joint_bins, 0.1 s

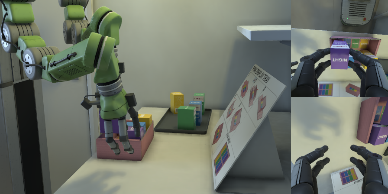R joints 34 -3 56 53 148 135 10, 490 -384 107, 15 27 -95, -2 96 27, 56, tips 19 -36 146, 18 36 147, -18 37 147, -18 -36 146. L joints -54 16 58 31 48 -132 15, 389 -227 162, 0 0 -100, -5 100 0, 41, tips 18 29 146, 18 -28 146, -18 -28 146, -18 29 146. Torso joints 757. Base. Camera 745 -1184 405, -24 95 -21, 97 24 -2

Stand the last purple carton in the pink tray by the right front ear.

128 128 128 128 128 128 128 113 128 128 128 128 128 128 128 128 128 128 128 128 128 128 123 129 124 134 124 53 128 128 128 128 128 128 128 128 128 128 128 128 128 128 128 128
